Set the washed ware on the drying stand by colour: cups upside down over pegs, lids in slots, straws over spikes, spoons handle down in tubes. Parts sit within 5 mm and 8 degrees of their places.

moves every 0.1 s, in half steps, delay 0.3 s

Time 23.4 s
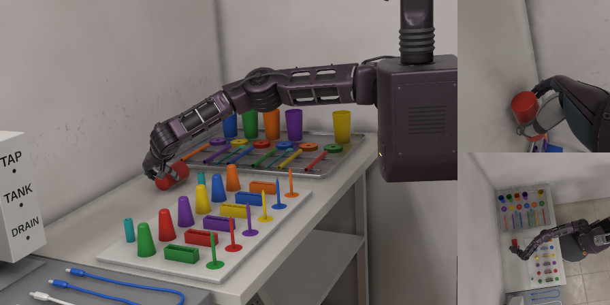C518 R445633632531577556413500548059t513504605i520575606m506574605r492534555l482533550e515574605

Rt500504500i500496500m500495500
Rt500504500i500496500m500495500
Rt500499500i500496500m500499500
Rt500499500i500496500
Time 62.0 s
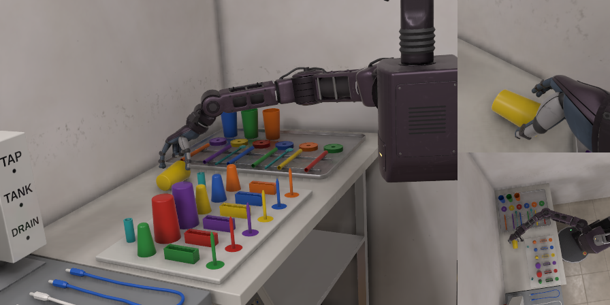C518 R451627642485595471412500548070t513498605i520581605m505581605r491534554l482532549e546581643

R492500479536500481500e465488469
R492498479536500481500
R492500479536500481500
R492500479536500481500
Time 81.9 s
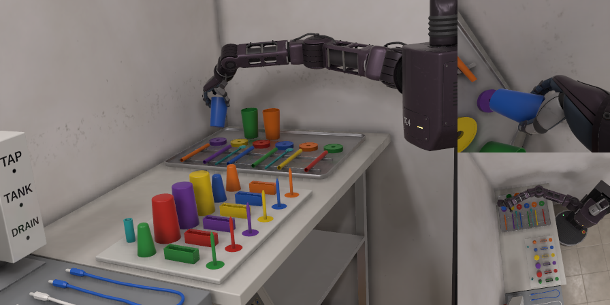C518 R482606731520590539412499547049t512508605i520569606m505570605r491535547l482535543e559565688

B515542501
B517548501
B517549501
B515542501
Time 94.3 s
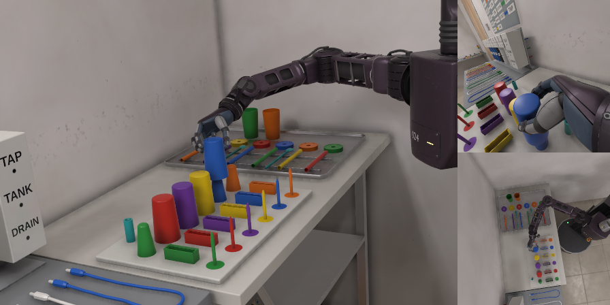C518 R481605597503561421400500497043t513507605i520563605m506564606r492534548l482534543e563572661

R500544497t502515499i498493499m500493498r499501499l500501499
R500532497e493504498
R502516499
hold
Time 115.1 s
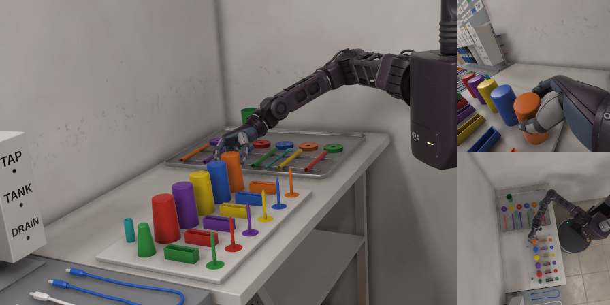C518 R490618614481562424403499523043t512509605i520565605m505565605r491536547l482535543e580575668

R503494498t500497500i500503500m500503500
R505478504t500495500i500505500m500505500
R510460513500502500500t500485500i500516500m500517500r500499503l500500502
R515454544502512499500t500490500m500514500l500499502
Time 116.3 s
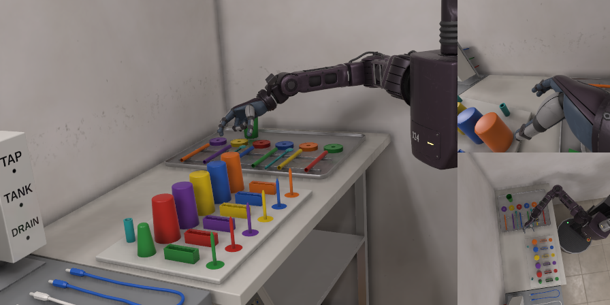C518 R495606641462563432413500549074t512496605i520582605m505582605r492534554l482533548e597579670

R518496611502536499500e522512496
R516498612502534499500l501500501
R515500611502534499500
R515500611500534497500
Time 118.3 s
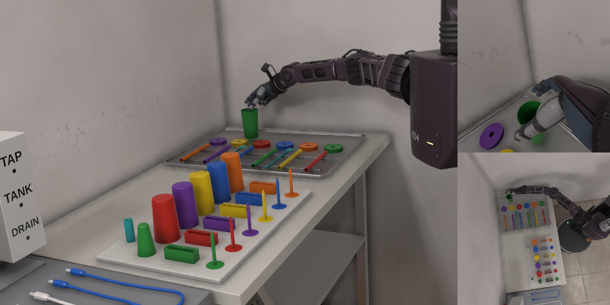C518 R507612741426567497497500600074t512496605i520582605m505582605r492534556l482533550e587576669

hold
hold
R501496494
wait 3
R501510494t501504500i500495500m500495500
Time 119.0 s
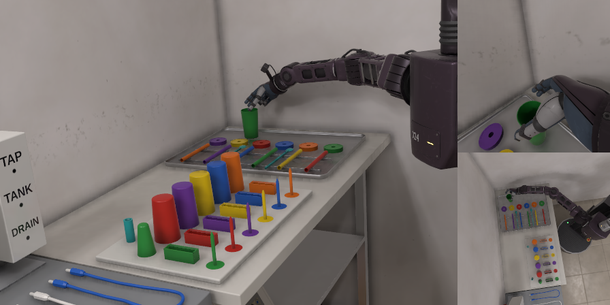C518 R507611740426567497497500600074t512496605i520582605m505582605r492534556l482533550e587576669

R502524493500502500500
R502532496t500504500i500496500m500495500
R502530496t500503500i500496500m500495500
R501524494t500504500i500495500m500495500
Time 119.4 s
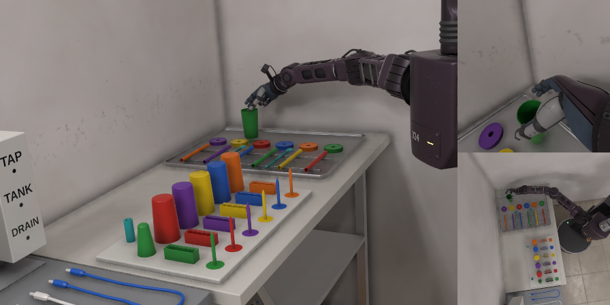C518 R507613740426567497497500600069t512498605i520579605m505580605r492534556l482533550e587576669

R501518494m500495500
R501510494t500503500i500495500m500495500
R501504494t500503500i500495500m500495500
R501500494t500503500i500495500m500495500
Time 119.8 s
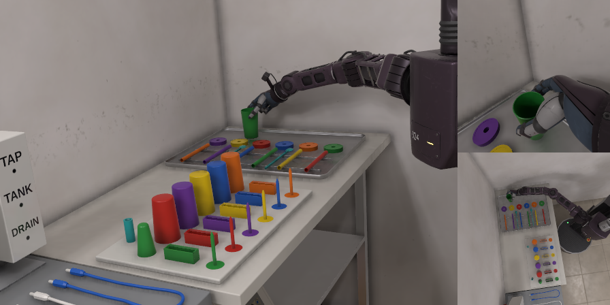C518 R507619740426567498498500600059t513502605i520574605m505573605r492534556l482533550e586577669

Rt500501500i500495500m500495500
Rt500502500i500499500m500499500
Rt500509500i499498500m500498499r500500498l500500499
Rt500515500i499496500m500496499l500500498
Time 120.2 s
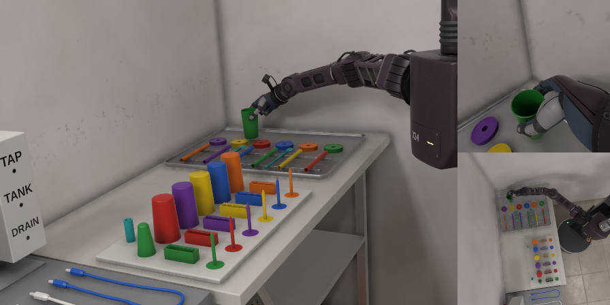C518 R507620740426567498498500600052t513504605i520569605m505569605r492534556l482533550e585577669

Ri499495499m500494498r500500497
Rt500514499i500492499m500492498l501500498
R496488491502498499500r500500498l501500498
R486472485504496495500m500493499r500500498
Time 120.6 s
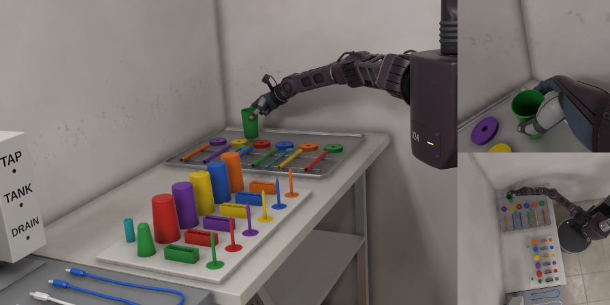C518 R507620740426567498498500600050t513506605i520569606m505568605r492534554l482533548e585577669

R470462473506492488500t501514499r500500498l500500498
R448460457509486478500
R428466444514480472500r500500498l500500498
R421470437515478469500
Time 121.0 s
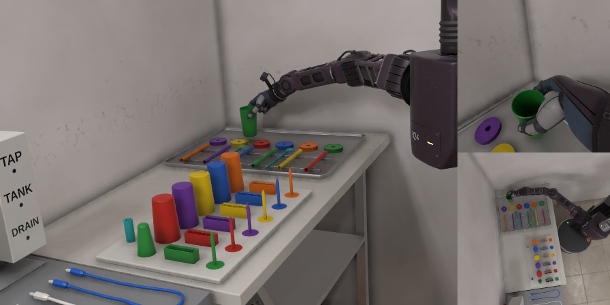C518 R505617739427569498496499600049t512506605i520568605m505568605r492534552l483533546e585576669

R420474435515478469500
R418478434516478468500t502513499r500501498l500501499
R416484430516478468500
R415490426516480468500
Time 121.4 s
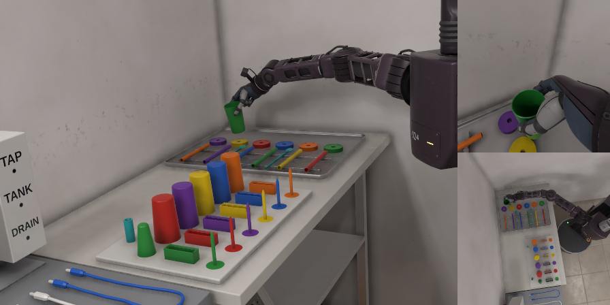C518 R492611729442581496482492598049t512506605i520568605m505568605r492533549l482533544e578573667

R416498423519482469500e404478444
R418502419521482467500
R420502415522482469500
R426508408522484469500
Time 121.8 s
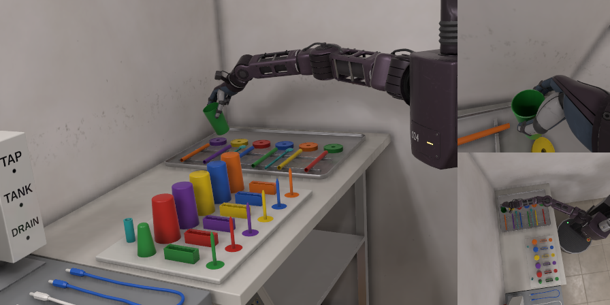C518 R474610714464593499464487592049t513506605i520568605m505568605r492534548l482534543e557567658

R435510402522484469500
R444510397523484471500
R453510390526484471500
R464510385527486473500e472502459
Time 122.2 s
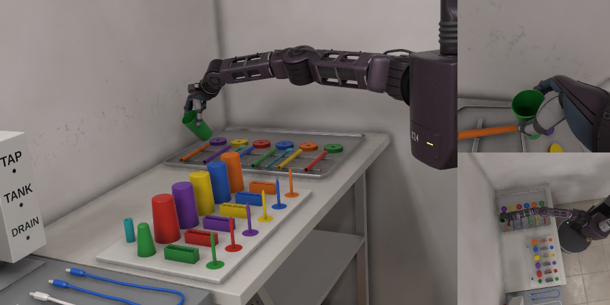C518 R461611699482598509452483586049t514506605i520568605m505568605r492534548l482534543e543567647

R471512380528486474500e473498457
R475516379528484477500e475504459
R478522379529484479500
R481530380527482480500
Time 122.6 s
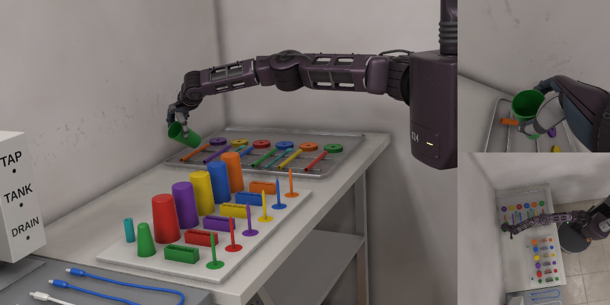C518 R451614675501596528438479576049t514506605i520568605m505568605r492534548l482534543e532567633

R485536382529482481500t499514499r500501499l500501499
R487544385529482481500
R489546391528482484500
R492546402525484487500
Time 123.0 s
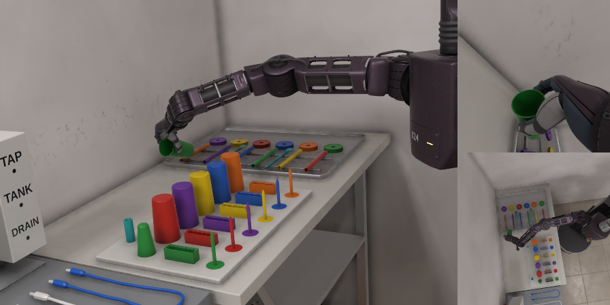C518 R447619655509589544428475565049t514506605i520568605m505568605r492534548l482534543e528569625

R495542426520488490500
R499538456512492493500
R502526479
R502512493t501513500r499501500
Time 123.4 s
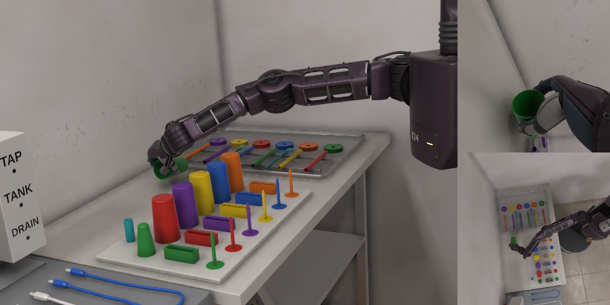C518 R445629634512577562418472550049t512506604i520568605m505568605r492535547l482535542e522578608

hold
hold
hold
hold
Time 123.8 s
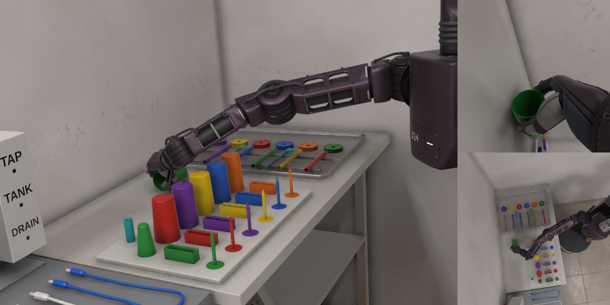C518 R445632631512576564417473548049t512506605i520568605m505568605r491536547l482535542e522581604

hold
R503498500t502514499i499494499
R504498502
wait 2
R503496500
hold
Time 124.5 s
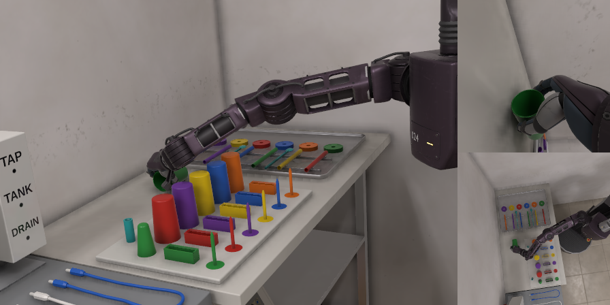C518 R445633632512576564417473548049t514506605i520568605m505568605r491536547l482535542e522581605

Rt500511499i499494500m500494499
R502498499500498500500t500505500i500498500m500498500
Rt500499500i500501500m500501500
Rt500497500i500503500m500503500
R504498499500498500500t500496500i500505500m500505500
R504492502497498502500t500490500i500512500m500512500r500498502l500498502
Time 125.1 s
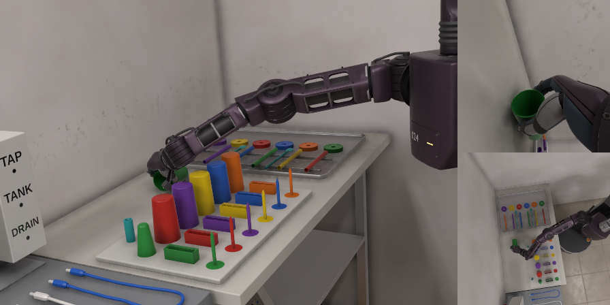C518 R445632632512576564416473547051t514505605i520569605m505569605r491536547l482535542e522580606

R506486505490498507500t499494500i500510500m500510500r501497503l500498504e505468534
R508484507481496511500t499498500r500499505l500499503
R511486512472492516500i500501500r500500504l501500505
R512488513468490517500r500499503
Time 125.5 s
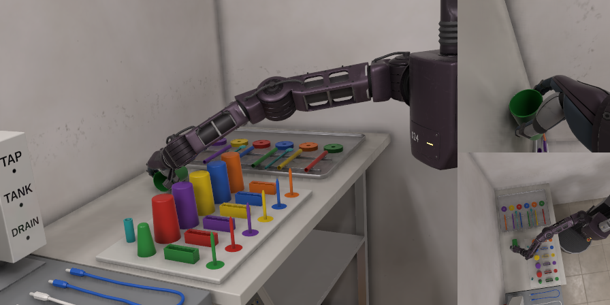C518 R445631632509578562416472547071t513496605i520580605m505579605r491534549l482533544e523577609

R514490512464488519500r500500502
R512490513464488519500r500500502e542490586
R511492514465488521500l500500501
R512494516465488521500r500500502
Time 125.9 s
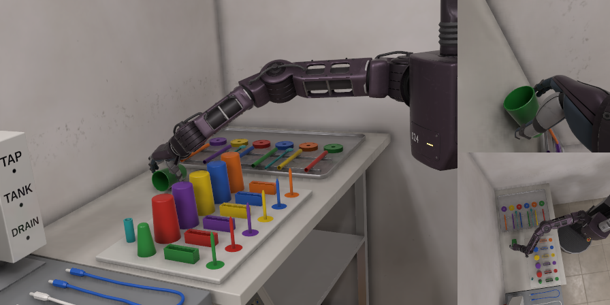C518 R446630634499588548416473548071t513498605i520581605m505581605r492533553l482533549e526571620

R512494516465488521500
R512492516464488519500
R512494516466488518500
R514496515467488519500
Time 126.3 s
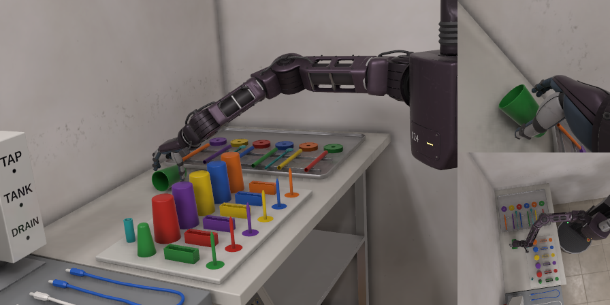C518 R448629637481596522416473547071t513498605i520581605m505581605r492533555l482533550e536570639

R515498516465488521500
R513498518465488521500
R512498516464488519500
R512498516465488521500
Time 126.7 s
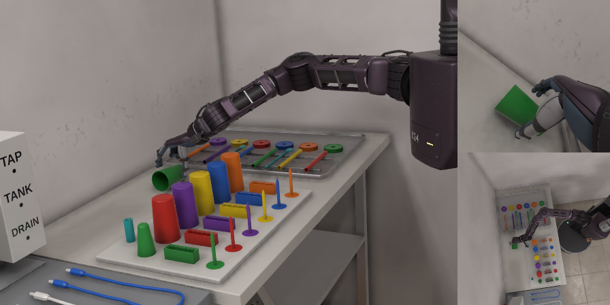C518 R449628639469595501416473547071t513498605i520581605m505581605r492533556l482533550e543571647

R510500517467488519500
R509502516469488518500
R510504513470488517500
R508502511475492513500
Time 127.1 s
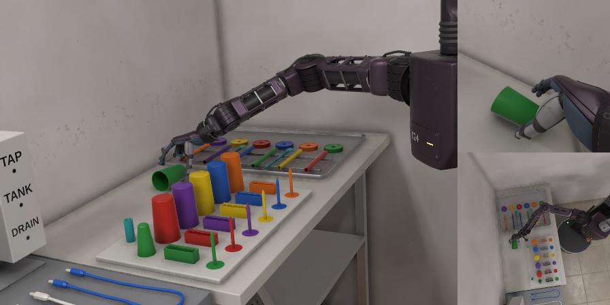C518 R451628642458587475416472546071t513498605i520581605m505581605r492533556l482533550e551574654

R508502507481494511500
R504500502
R503500500497498502500
R502498499
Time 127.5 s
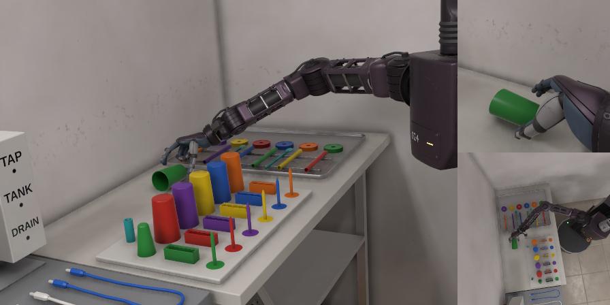C518 R452628644452576457415473546071t513498605i520581605m505581605r492533556l482533550e555577657

hold
hold
hold
hold
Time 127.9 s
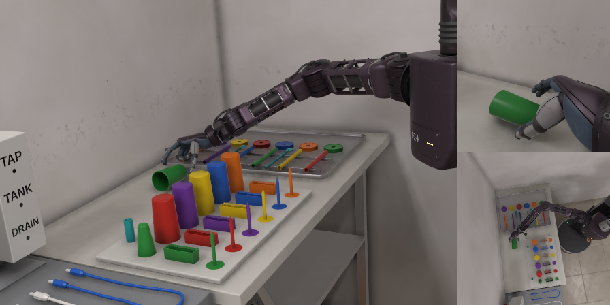C518 R453628644451574454415472545071t513498605i520581605m505581605r492533556l482533550e556578657

R500500497
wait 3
R499508498500502500500t500504500i500495500m500495500
R494518499498504501500
R496522501i500495500m500495500
R498520501500502500500t500503500i500495500m500495500
R500512500t500503500i500495500m500495500
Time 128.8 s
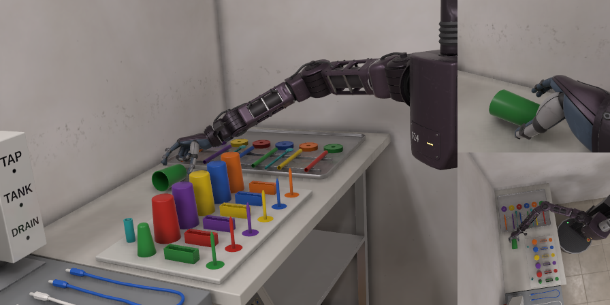C518 R452630644451574454416472546066t513500605i520578605m505578605r492533556l482533550e555581656

Rt500503500i500495500m500495500
Rt500503500i500495500m500495500
Rt500503500i500495500m500495500
Rt500503500i500495500m500495500
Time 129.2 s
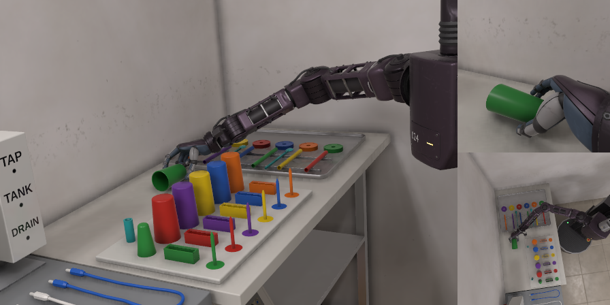C518 R451633645450574454416472547057t513503605i520573605m505573605r492533556l482533550e555583656

Rt500503500i500495500m500495500
Rt500503500i500495500m500495500
Rt500499500i499500500m500498500
Rt500505500i499498500r500500499
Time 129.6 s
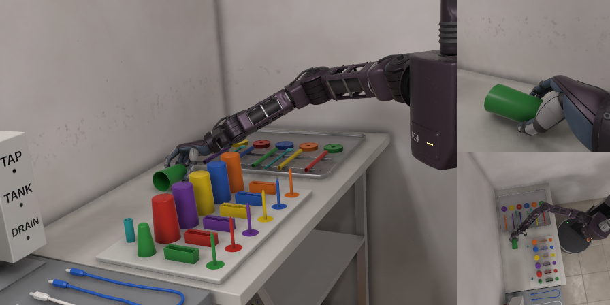C518 R451633645450574454416472547048t513506605i520567605m505567605r492533556l482533550e555583656

Rt500511499i499496499m500497499r500500498l500500498
Rt500515499i500493499m500495498r500500497
Rm500494498l501500498
Rt501514499i500491499m500492498r500500498l501500498
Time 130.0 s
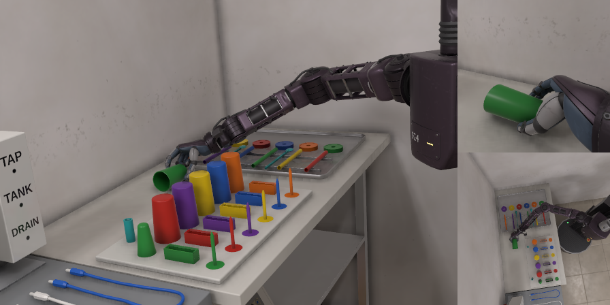C518 R451633645450574454416472547045t513507605i520565606m505564606r492533555l482533550e555583656

R501490492502500499500r500500498
R500472480506498498500i499492499r500500498l500500498
R498454457514496499500
R498446430526492498500r500500498l500500498e489460498
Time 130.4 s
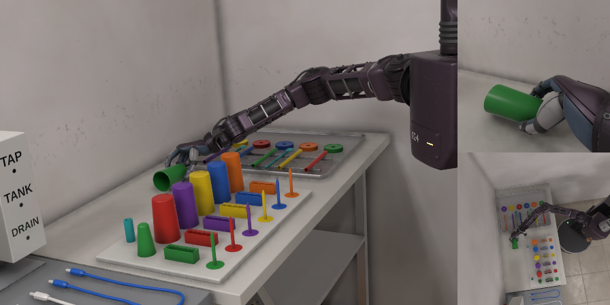C518 R451633645450574454416472547043t512508605i520564605m505564605r492533553l483533547e555583656

R496444408534488495500e481456491
R495440396536486495500e474458485
R495442396538484494500r500501498l500501499
R494438395539484496500
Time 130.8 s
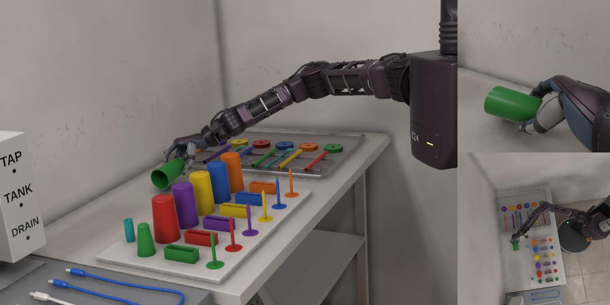C518 R451626637452578460415469542043t512508605i520564605m506563605r492533550l482533545e554578656

R495438396539486496500
R495438396538486494500
R495438396538486494500t502515499r500501499l500501499e453452447
R495438396538484494500e451446437
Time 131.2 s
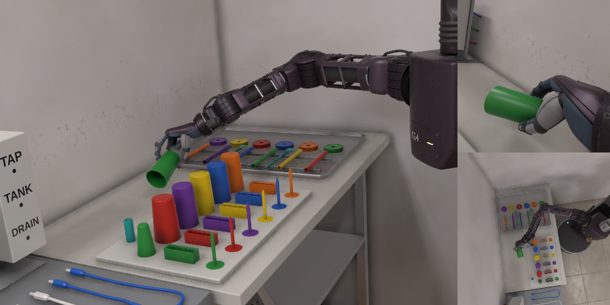C518 R450614615458589480410463522043t512508605i520564605m506563605r492534548l482534544e546569650

R497438398539486496500e453446430
R497438398539486496500e454448422
R495438396539486496500m499494499r499501500e458450414
R495438396536486495500e464450407
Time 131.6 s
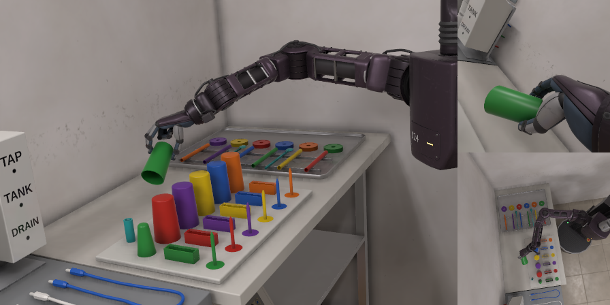C518 R449603598462593498407463506043t513508605i520564605m506563605r492535547l482535543e539561641

R497440395536486495500e469454401
R498448397539486496500e474460395
R498462400539486496500e480470393
R497476402538486497500e483480390
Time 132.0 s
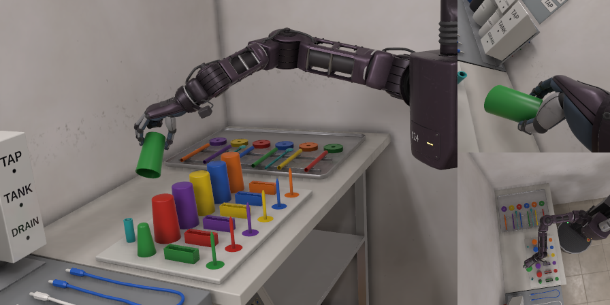C518 R448591579465592519407467487043t513508605i520564605m505563605r491535547l482535543e530551624

R497492402538486497500
R497508405538486497500
R498526407539486496500
R498542410539486496500
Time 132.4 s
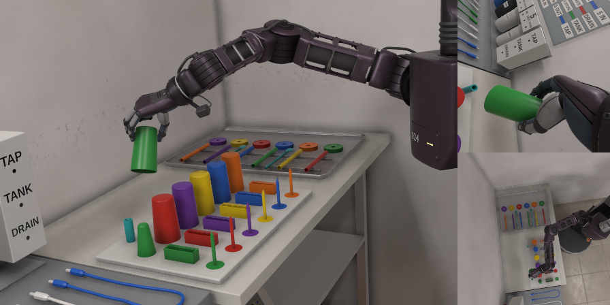C518 R447583557464584541408476468043t513508605i520564605m505563605r491536547l482535543e525544597

R498554414538486497500
R498562420535486497500
R500558433529488499500t500515498
R502546449522492499500e518568424
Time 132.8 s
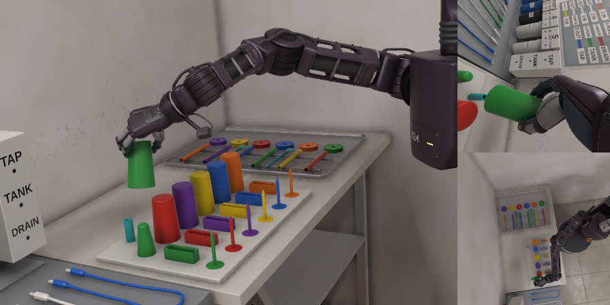C518 R446589540462572559411490455043t513508605i520564605m505563605r491536547l482535543e525552575

R500526470514494499500e515552449
R502514489
hold
R503498500
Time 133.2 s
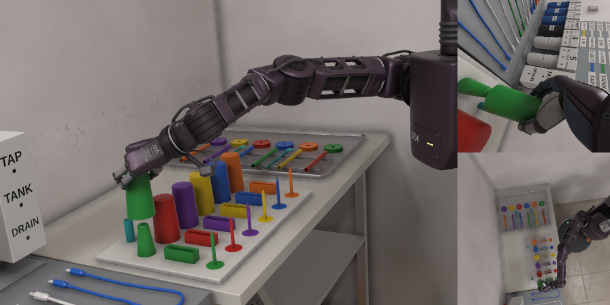C518 R445598529459561567414500448043t513508605i520564605m505563605r491536547l482535543e528562561

hold
R502498499
R501504502496502501500
R502512503493502500500
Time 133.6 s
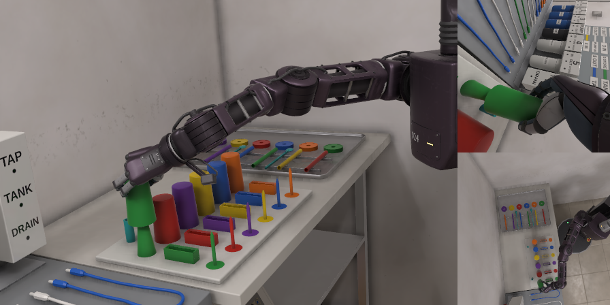C518 R445600527458560569415502447043t513508604i520564605m505563605r491536547l482535543e529565558

R502528503494500499500
R501540502e496532508
R503546500
R503548500
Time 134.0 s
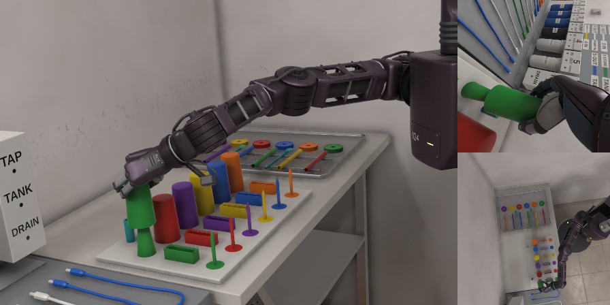C518 R445603528459562567415500448043t513508604i520564605m505563605r491536547l482535543e528566560

R502546499e505538494
R502544499e506542491
R503536500e504536495
R503524500
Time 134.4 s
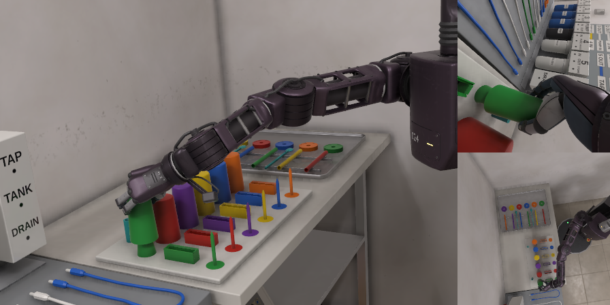C518 R445611528459562567415500448043t513508604i520564605m505563605r491536547l482535543e528572560

R503512500
hold
hold
hold
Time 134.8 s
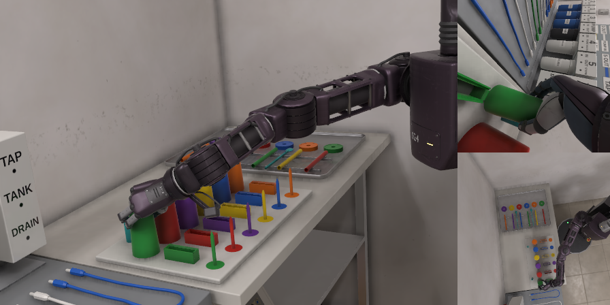C518 R445618528459562567415500448043t513508604i520564605m505563605r491536547l482535543e529578559

Rt500507499i500496499m500497499
R502498499500498500500t499500500i500499500m500499500
Rt500498500i500502500m500502500
R503496500t500497500i500505500m500504500
R507476502t500491500i500514500m500514500r500500501l500500501
R512454506499502498500t500487500i500516500m500517500r500499504l500498504
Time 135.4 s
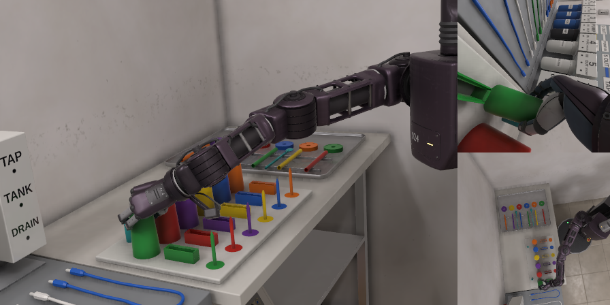C518 R445618528458562567415500447045t512506604i520564605m505564606r491536547l482535543e528579559

R519438529499500496500t500493500r500499503l500499503
R525434554500496493500t500499500r500499505l501498504
R534446582500492490500r500499504l500500502e469448633
R541466602500490487500r500499504e481436639
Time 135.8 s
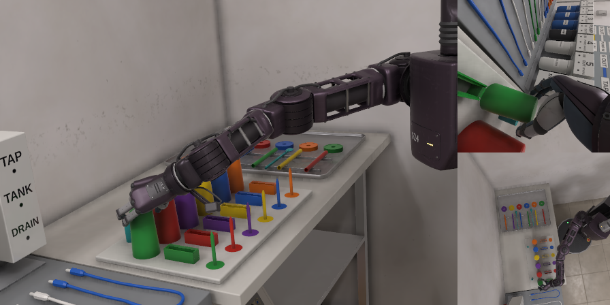C518 R446613529459563566415501447072t512495605i520580606m505579606r491535550l481534545e525574566

R543484612501490484500r500500502l500500501e498430638
R546492615501492484500e513428628
R545494614501492484500r500500501l501500501e523442622
R545496614500492487500l501500501e531460619
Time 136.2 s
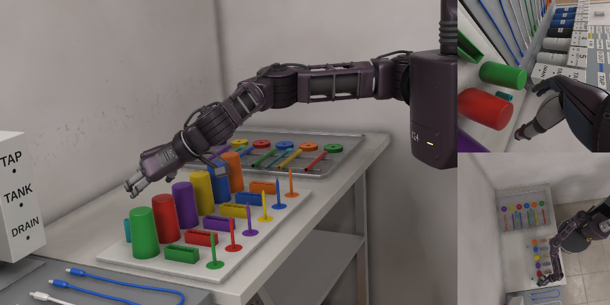C518 R451604542459565564418505443073t512496605i520582605m505582606r491534554l481534548e521565586

R545496614500492487500
R545496614500492490500
R545496614501492492500
R545496614501494494500l500499501
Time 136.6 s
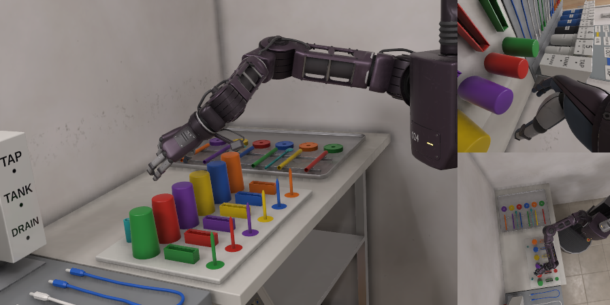C518 R460603565461568562423512438073t512496605i520582605m505582606r491534556l482533549e525554611

R545496614499494496500
R545496611500494497500
R545496611502494499500
R545496611501494502500
